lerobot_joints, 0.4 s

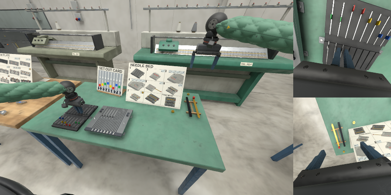R joints 108 41 -92 95 -76 98 -125, 803 -185 369, 0 0 -100, 0 100 0, 110. L joints -17 98 -1 114 90 -70 25, 580 615 48, 0 0 -100, -1 100 0, 12. Torso joints 666. Base. Head 12 37. Camera 147 20 589, 78 16 -60, 20 -98 0
{"right_j1.pos": 108.1, "right_j2.pos": 41.1, "right_j3.pos": -91.9, "right_j4.pos": 95.3, "right_j5.pos": -75.7, "right_j6.pos": 98.4, "right_j7.pos": -124.9, "right_grip.pos": 100, "left_j1.pos": -16.9, "left_j2.pos": 98.4, "left_j3.pos": -0.9, "left_j4.pos": 113.8, "left_j5.pos": 89.9, "left_j6.pos": -69.9, "left_j7.pos": 25.4, "left_grip.pos": 11, "t1.pos": 665.9, "forward.pos": 0.0, "left.pos": 0.0, "turn_left.pos": 0.0, "pan.pos": 11.6, "tilt.pos": 36.6}

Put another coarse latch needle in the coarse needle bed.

{"right_j1.pos": 108.2, "right_j2.pos": 41.1, "right_j3.pos": -91.9, "right_j4.pos": 95.3, "right_j5.pos": -75.6, "right_j6.pos": 98.5, "right_j7.pos": -125.0, "right_grip.pos": 100, "left_j1.pos": -18.9, "left_j2.pos": 98.7, "left_j3.pos": 0.0, "left_j4.pos": 113.6, "left_j5.pos": 89.6, "left_j6.pos": -68.8, "left_j7.pos": 25.6, "left_grip.pos": 11, "t1.pos": 665.2, "forward.pos": 0.0, "left.pos": 0.0, "turn_left.pos": 0.0, "pan.pos": 11.6, "tilt.pos": 36.6}
